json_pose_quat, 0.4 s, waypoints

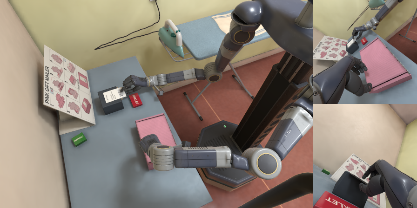R 642 -360 77, 93 0 -37, 37 0 93, 6, tips 15 31 124, 16 60 125, 6 44 75, -10 40 66, -22 39 60. L 628 53 130, 6 -2 -100, 1 100 -2, 40, tips 15 -20 124, 21 -74 125, 4 -75 125, -13 -75 122, -27 -77 109. Base. Camera 724 384 954, -20 -55 -81, -92 38 -3
{"right": {"position": [0.642, -0.360, 0.077], "rotation": [0.397, 0.586, 0.586, 0.394], "gripper": 0.006, "thumb": [0.015, 0.031, 0.124], "index": [0.016, 0.060, 0.125], "middle": [0.006, 0.044, 0.075], "ring": [-0.010, 0.040, 0.066], "little": [-0.022, 0.039, 0.060]}, "left": {"position": [0.628, 0.053, 0.130], "rotation": [0.028, 0.004, 1.000, -0.008], "gripper": 0.040, "thumb": [0.015, -0.020, 0.124], "index": [0.021, -0.074, 0.125], "middle": [0.004, -0.075, 0.125], "ring": [-0.013, -0.075, 0.122], "little": [-0.027, -0.077, 0.109]}, "base": [0.000, 0.000, 0.000]}

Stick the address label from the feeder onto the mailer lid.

{"right": {"gripper": 0.000, "thumb": [0.015, 0.036, 0.124], "index": [0.017, 0.052, 0.126], "middle": [0.006, 0.043, 0.075], "little": [-0.021, 0.039, 0.060]}, "left": {"thumb": [0.015, -0.019, 0.124], "little": [-0.028, -0.077, 0.109]}}
